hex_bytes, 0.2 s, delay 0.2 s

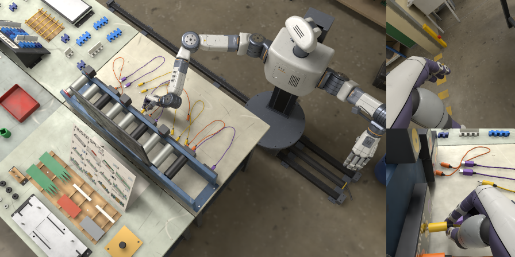R -324 1827 866, -52 80 -30, -51 -1 86, 0, tips 8 44 123, 15 59 127, 6 45 63, -10 42 56, -22 42 51. L 607 1462 479, 0 100 0, 52 0 85, 96, tips 15 12 123, 21 -106 124, 4 -106 125, -13 -107 122, -28 -104 102. Base. Camera 1880, -3 93 38, 100 3 0

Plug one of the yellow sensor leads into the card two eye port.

80F8007FD800800800FFF8008008008008008008008008008008008008008008008077CA8147F47FC800000800800800800800800800800800800800800800800800800800800
